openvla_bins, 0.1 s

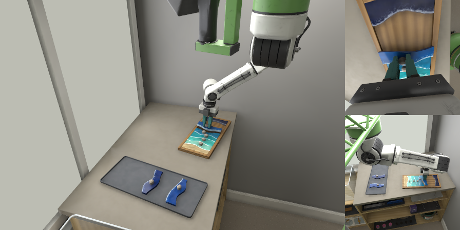R 193 51 1390, -1 85 53, 88 25 -39, 21. Base. Camera 802, -4 -86 -50

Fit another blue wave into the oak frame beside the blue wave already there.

128 130 129 127 128 128 31 128 128 128
